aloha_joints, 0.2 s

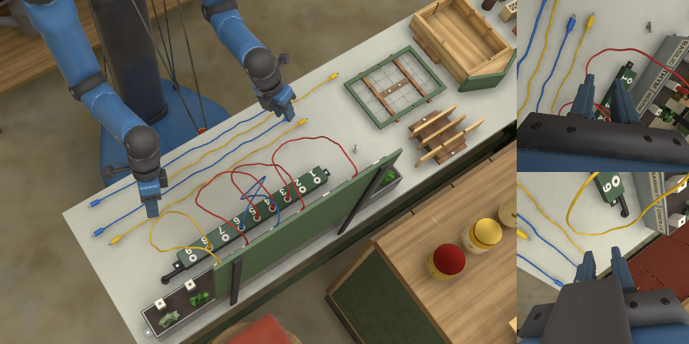R joints -4 3 121 -13 -104 -72, 498 -239 181, 34 -20 -92, 87 -29 39, 26. L joints -13 -1 124 -18 -108 -65, 457 199 176, 30 24 -92, 88 31 37, 26. Torso joints 756. Base. Camera 997 -348 1620, -28 25 -93, 56 83 6
[-0.221, -0.014, 2.172, -0.317, -1.886, -1.126, 0.28, -0.062, 0.057, 2.104, -0.228, -1.812, -1.263, 0.27, 0.756, 0.000, 0.000, 0.000]

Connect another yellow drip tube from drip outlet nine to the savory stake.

[-0.225, -0.007, 2.145, -0.363, -1.900, -1.182, 0.28, -0.066, 0.049, 2.076, -0.337, -1.825, -1.384, 0.27, 0.756, 0.000, 0.000, 0.000]
